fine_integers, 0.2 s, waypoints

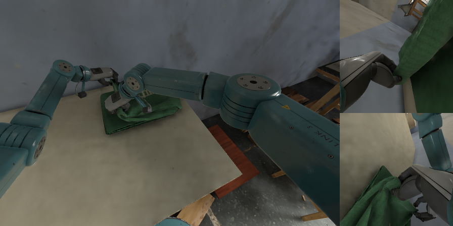R 543 196 101, 43 6 -90, -24 97 -5, 4, tips 14 40 122, 19 60 124, 4 60 124. L 731 286 101, 47 -5 -88, -51 80 -32, 2, tips 14 -39 123, 22 -56 126, 4 -57 125. Base. Head 0 49. Camera 165 0 514, 66 0 -75, 0 -100 0
54299,19648,10146,-3429,26756,101,415,1442,4047,12232,1920,5950,12412,352,5972,12443,73132,28577,10149,-8248,25490,-2793,243,1445,-3911,12267,2184,-5592,12563,383,-5715,12540,0,0,0,-13,8488

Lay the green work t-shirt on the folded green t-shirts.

53786,20747,9239,-3426,26858,105,0,1921,6869,10799,1988,3980,11586,438,4975,12029,72622,29669,9244,-8340,25547,-2854,0,1962,-6949,10724,1907,-3257,11433,470,-4436,11901,-4,-16,0,-20,8489
